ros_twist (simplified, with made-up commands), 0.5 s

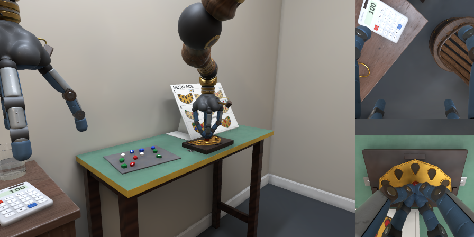R 684 -487 56, 0 -1 -100, 64 77 0, 3, tips 0 -11 181, 12 0 181, 0 12 181, -12 0 181. L 469 220 223, 0 0 -100, 0 -100 0, 195, tips 0 110 179, 110 0 179, 0 -110 179, -110 0 179. Camera -4 240 323, 76 -62 -20, -63 -78 0

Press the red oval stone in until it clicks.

right_twist: {linear: {x: 0.000, y: 0.001, z: -0.025}, angular: {x: 0.00, y: 0.00, z: 0.00}}
right_gripper: {position: 0.000}
right_thumb: {thumb_x: 0.000, thumb_y: 0.004, thumb_z: -0.005}
right_index: {index_x: -0.009, index_y: 0.000, index_z: -0.005}
right_middle: {middle_x: 0.000, middle_y: -0.009, middle_z: -0.005}
right_ring: {ring_x: 0.011, ring_y: 0.000, ring_z: -0.005}
left_twist: {linear: {x: -0.001, y: 0.001, z: 0.000}, angular: {x: 0.00, y: 0.00, z: 0.00}}
left_gripper: {position: 0.195}
left_thumb: {thumb_x: 0.000, thumb_y: 0.000, thumb_z: 0.000}
left_index: {index_x: 0.000, index_y: 0.000, index_z: 0.000}
left_middle: {middle_x: 0.000, middle_y: 0.000, middle_z: 0.000}
left_ring: {ring_x: 0.000, ring_y: 0.000, ring_z: 0.000}
